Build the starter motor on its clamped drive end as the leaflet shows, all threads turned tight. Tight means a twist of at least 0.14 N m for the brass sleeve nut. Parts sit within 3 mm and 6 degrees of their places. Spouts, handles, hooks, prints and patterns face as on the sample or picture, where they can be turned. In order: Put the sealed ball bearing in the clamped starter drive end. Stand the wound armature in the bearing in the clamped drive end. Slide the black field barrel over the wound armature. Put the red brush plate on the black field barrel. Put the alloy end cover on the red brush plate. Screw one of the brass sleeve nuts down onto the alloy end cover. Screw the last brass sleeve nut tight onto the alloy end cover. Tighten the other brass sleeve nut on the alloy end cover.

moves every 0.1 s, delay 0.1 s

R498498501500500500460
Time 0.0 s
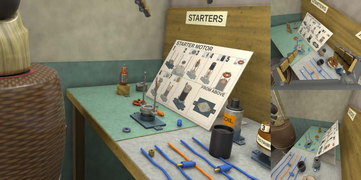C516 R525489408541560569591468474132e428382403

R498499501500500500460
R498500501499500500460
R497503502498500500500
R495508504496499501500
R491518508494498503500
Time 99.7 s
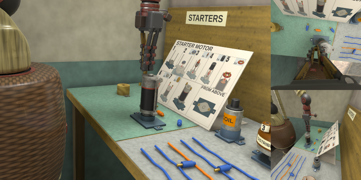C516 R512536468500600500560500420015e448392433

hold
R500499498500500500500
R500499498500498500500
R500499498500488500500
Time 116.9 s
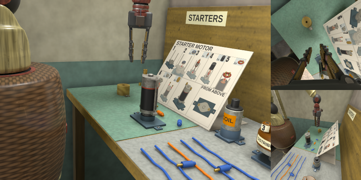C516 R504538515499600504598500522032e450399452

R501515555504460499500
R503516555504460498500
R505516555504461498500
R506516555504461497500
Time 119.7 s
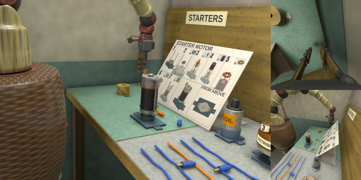C516 R513566581496599517476483595032e465442494

R498516500508498503500
R498519501508498502500
R497519502
R497515503503500501500
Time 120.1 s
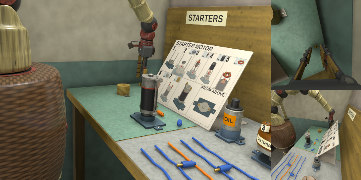C516 R512573581493597525474474593032e467445493

R498510503
R499507500
R499502500
hold
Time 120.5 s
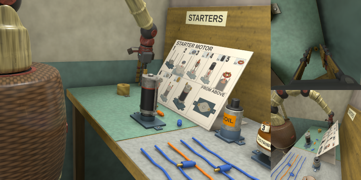C516 R512578583492596527475472593032e468448494

hold
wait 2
R500498499500500500476
hold
hold
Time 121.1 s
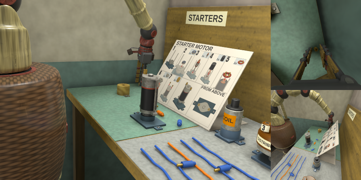C516 R512578583492596527475472593032e468449494

hold
hold
hold
hold
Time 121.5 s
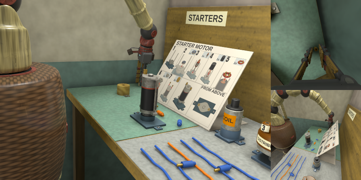C516 R512578583492596527475472593018e468449494

hold
hold
hold
hold
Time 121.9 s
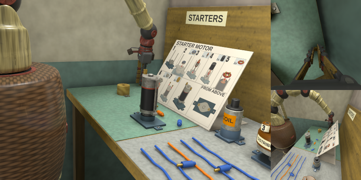C516 R512578583492596527475472593012e468449494

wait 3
R499498498
R499497498
R499495497500499499500
R500492495500498499500
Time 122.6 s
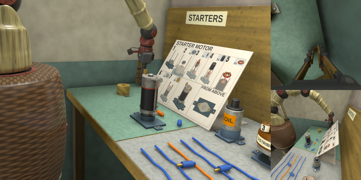C516 R512578582493596526474473593012e468448494

R500488491500496499500
R501484484500492498500
R501482477500488497500
R502479468500482495500
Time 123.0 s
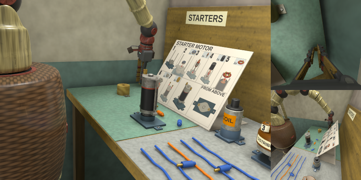C516 R512574578493596526466473590012e467442490

R503478459499476494500
R503475452499471493500
R503475447498467492500
R503475445498465492500
